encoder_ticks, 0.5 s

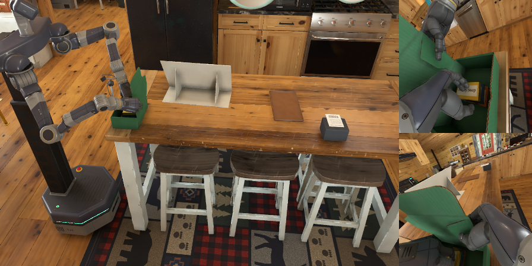R joints 38 41 -51 88 63 -57 37, 560 -56 156, -1 82 -57, 100 1 0, 5, tips 14 30 123, 21 49 125, 4 50 125, -13 55 120, -28 51 109. L joints 31 91 -109 95 76 -38 23, 472 23 70, -1 2 -100, -65 76 3, 41, tips 15 -19 124, 24 -75 126, 6 -75 125, -10 -40 66, -21 -39 59. Torso joints 656. Base. Camera 1121 -1545 1170, -11 77 -62, 99 13 -2
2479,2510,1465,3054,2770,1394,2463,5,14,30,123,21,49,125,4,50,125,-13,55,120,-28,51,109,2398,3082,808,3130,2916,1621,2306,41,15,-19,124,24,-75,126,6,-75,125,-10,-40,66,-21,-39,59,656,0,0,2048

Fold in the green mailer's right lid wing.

2502,2505,1472,3059,2785,1375,2443,40,15,12,124,21,76,124,4,74,125,-13,71,121,-28,73,110,2391,3078,799,3122,2919,1612,2302,42,15,-19,124,24,-77,126,6,-76,126,-10,-40,66,-21,-39,59,656,0,0,2048
